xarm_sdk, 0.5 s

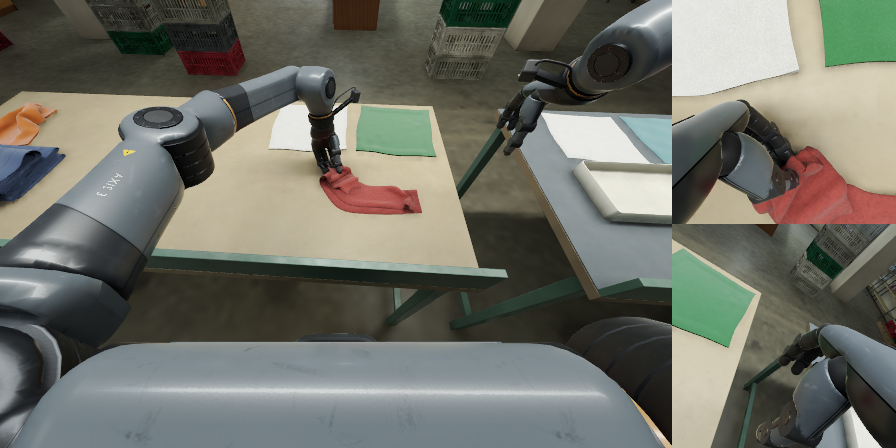R 529 -365 1000, -1 0 -100, 94 -33 0, 70, tips 17 4 123, 27 90 125, 6 90 124, -16 90 121. L 611 -3 823, -62 -34 -71, -62 -34 71, 6, tips 17 -34 124, 25 -58 125, 6 -55 124, -13 -52 121. Base. Head 0 58. Camera 119 0 1301, 53 0 -85, 0 -100 0
right.set_servo_cartesian([528.9, -364.7, 999.8, -179.7, 0.3, 70.6])
right.set_gripper_position(619)
right.move_thumb(16.9, 3.6, 123.2)
right.move_index(27.5, 89.7, 124.6)
right.move_middle(5.6, 90.1, 124.2)
right.move_ring(-16.5, 90.3, 121.2)
left.set_servo_cartesian([610.8, -2.8, 822.7, 134.9, 0.0, -61.6])
left.set_gripper_position(51)
left.move_thumb(17.1, -34.3, 123.5)
left.move_index(24.5, -58.2, 124.6)
left.move_middle(5.6, -54.8, 123.8)
left.move_ring(-13.0, -51.8, 121.2)
base.move(0.0, 0.0, 0.0)
head.move(0.0, 58.0)

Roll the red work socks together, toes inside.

right.set_servo_cartesian([528.8, -364.8, 999.7, -179.7, 0.3, 70.6])
right.set_gripper_position(620)
right.move_thumb(17.0, 3.5, 123.2)
right.move_index(27.2, 90.3, 124.5)
right.move_middle(5.6, 90.3, 124.2)
right.move_ring(-16.2, 90.5, 121.2)
left.set_servo_cartesian([607.7, -7.5, 832.4, 148.8, 0.4, -59.4])
left.set_gripper_position(26)
left.move_thumb(17.1, -36.4, 123.5)
left.move_index(24.5, -57.1, 124.3)
left.move_middle(5.6, -54.8, 124.0)
left.move_ring(-13.2, -51.7, 121.2)
